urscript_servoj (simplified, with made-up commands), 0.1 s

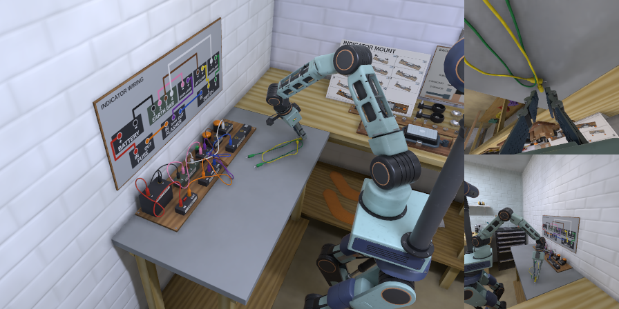R joints 45 44 22 95 -54 65 -45, 394 -379 40, -35 -42 -84, 77 -64 -1, 20. Torso joints 340. Base. Camera 147 967 1009, 31 -71 -63, -92 -40 0
servoj([0.7889, 0.7746, 0.3821, 1.6537, -0.9480, 1.1395, -0.7831])
rq_move(218)
set_torso([0.340])
set_base([0.000, 0.000, 0.0000])

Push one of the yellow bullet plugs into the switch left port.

servoj([0.7830, 0.7902, 0.3736, 1.6587, -0.9575, 1.1215, -0.7673])
set_base([0.000, 0.000, 0.0004])
